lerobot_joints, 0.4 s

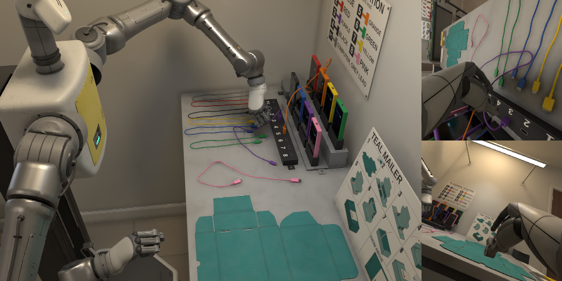R joints -14 69 -70 120 -111 -75 145, 277 -237 94, 84 31 -44, 47 -2 88, 9, tips 17 33 122, 18 68 124, 7 47 81, -11 44 71. L joints 80 65 -102 97 113 -34 -99, 672 304 69, 53 7 -85, 43 84 33, 8, tips 17 -34 122, 18 -68 124, 7 -48 79, -11 -44 71. Torso joints 798. Base. Camera 398 -912 1025, 4 76 -65, 100 -8 -4
{"right_j1.pos": -14.2, "right_j2.pos": 68.7, "right_j3.pos": -70.5, "right_j4.pos": 120.4, "right_j5.pos": -110.7, "right_j6.pos": -75.2, "right_j7.pos": 144.8, "right_grip.pos": 9, "right_thumb_x.pos": 16.7, "right_thumb_y.pos": 32.6, "right_thumb_z.pos": 122.0, "right_index_x.pos": 18.0, "right_index_y.pos": 68.4, "right_index_z.pos": 123.8, "right_middle_x.pos": 7.2, "right_middle_y.pos": 47.0, "right_middle_z.pos": 80.6, "right_ring_x.pos": -10.7, "right_ring_y.pos": 43.8, "right_ring_z.pos": 71.5, "left_j1.pos": 79.5, "left_j2.pos": 65.2, "left_j3.pos": -101.8, "left_j4.pos": 96.9, "left_j5.pos": 113.4, "left_j6.pos": -33.5, "left_j7.pos": -98.5, "left_grip.pos": 7, "left_thumb_x.pos": 16.9, "left_thumb_y.pos": -33.9, "left_thumb_z.pos": 122.0, "left_index_x.pos": 18.4, "left_index_y.pos": -67.7, "left_index_z.pos": 123.7, "left_middle_x.pos": 6.7, "left_middle_y.pos": -47.6, "left_middle_z.pos": 79.2, "left_ring_x.pos": -11.2, "left_ring_y.pos": -43.9, "left_ring_z.pos": 70.8, "t1.pos": 797.8, "forward.pos": 0.0, "left.pos": 0.0, "turn_left.pos": 0.0}

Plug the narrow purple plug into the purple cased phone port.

{"right_j1.pos": -14.1, "right_j2.pos": 68.4, "right_j3.pos": -70.6, "right_j4.pos": 119.8, "right_j5.pos": -110.9, "right_j6.pos": -75.2, "right_j7.pos": 145.1, "right_grip.pos": 9, "right_thumb_x.pos": 16.9, "right_thumb_y.pos": 32.7, "right_thumb_z.pos": 122.0, "right_index_x.pos": 17.9, "right_index_y.pos": 68.3, "right_index_z.pos": 123.8, "right_middle_x.pos": 7.1, "right_middle_y.pos": 47.1, "right_middle_z.pos": 80.7, "right_ring_x.pos": -10.8, "right_ring_y.pos": 44.0, "right_ring_z.pos": 71.2, "left_j1.pos": 90.2, "left_j2.pos": 57.6, "left_j3.pos": -118.3, "left_j4.pos": 102.1, "left_j5.pos": 90.4, "left_j6.pos": -27.0, "left_j7.pos": -56.1, "left_grip.pos": 8, "left_thumb_x.pos": 17.1, "left_thumb_y.pos": -33.8, "left_thumb_z.pos": 122.0, "left_index_x.pos": 18.4, "left_index_y.pos": -67.1, "left_index_z.pos": 123.6, "left_middle_x.pos": 6.5, "left_middle_y.pos": -47.6, "left_middle_z.pos": 80.4, "left_ring_x.pos": -11.2, "left_ring_y.pos": -44.0, "left_ring_z.pos": 70.6, "t1.pos": 801.2, "forward.pos": 0.0, "left.pos": 0.0, "turn_left.pos": 0.0}
